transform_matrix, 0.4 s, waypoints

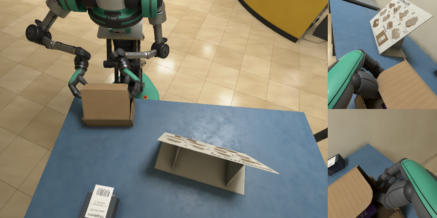R 529 -112 901, 67 53 -53, 62 -78 0, 8, tips 16 32 125, 23 58 126, 3 52 125, -12 46 121, -28 50 109. L 526 114 907, 84 -17 -52, -20 -98 0, 0, tips 15 -39 123, 19 -53 126, 5 -52 125, -12 -45 121, -28 -49 110. Base. Camera 1045 259 1631, -52 4 -85, 0 100 4
right matrix: 0.415 0.621 0.665 0.529 0.330 -0.784 0.526 -0.112 0.848 0.001 -0.530 0.901; gripper: 0.008; thumb: 0.016 0.032 0.125; index: 0.023 0.058 0.126; middle: 0.003 0.052 0.125; ring: -0.012 0.046 0.121; little: -0.028 0.050 0.109
left matrix: 0.507 -0.199 0.838 0.526 -0.099 -0.980 -0.173 0.114 0.856 0.004 -0.517 0.907; gripper: 0.000; thumb: 0.015 -0.039 0.123; index: 0.019 -0.053 0.126; middle: 0.005 -0.052 0.125; ring: -0.012 -0.045 0.121; little: -0.028 -0.049 0.110
base: 0.000 0.000 0.000

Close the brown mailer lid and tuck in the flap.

right matrix: 0.416 0.626 0.660 0.509 0.333 -0.780 0.529 -0.120 0.846 -0.001 -0.533 0.897; gripper: 0.023; thumb: 0.015 0.026 0.124; index: 0.022 0.065 0.125; middle: 0.003 0.064 0.125; ring: -0.013 0.064 0.122; little: -0.028 0.063 0.109
left matrix: 0.523 -0.204 0.828 0.527 -0.103 -0.979 -0.176 0.113 0.846 0.007 -0.533 0.903; thumb: 0.014 -0.055 0.116; index: 0.019 -0.039 0.120; middle: 0.004 -0.047 0.123
